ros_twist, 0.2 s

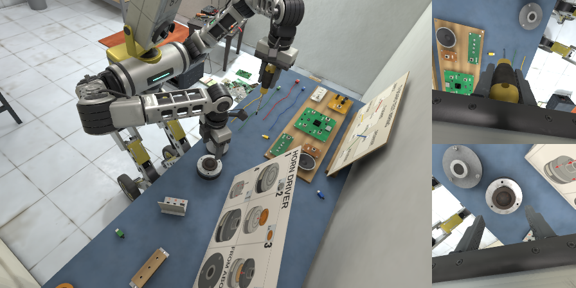R 440 -52 921, 0 0 -100, 97 -26 0, 68. L 451 166 1092, 0 -1 -100, -99 -14 0, 32. Base. Camera 749 -440 1538, -39 51 -77, 71 69 10

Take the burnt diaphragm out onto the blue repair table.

right_twist: {linear: {x: 0.000, y: 0.003, z: -0.249}, angular: {x: 0.00, y: 0.00, z: 0.00}}
right_gripper: {position: 0.075}
left_twist: {linear: {x: 0.000, y: 0.000, z: 0.000}, angular: {x: 0.00, y: 0.00, z: 0.00}}
left_gripper: {position: 0.018}
cmd_vel: {linear: {x: 0.000, y: 0.000}, angular: {z: 0.00}}
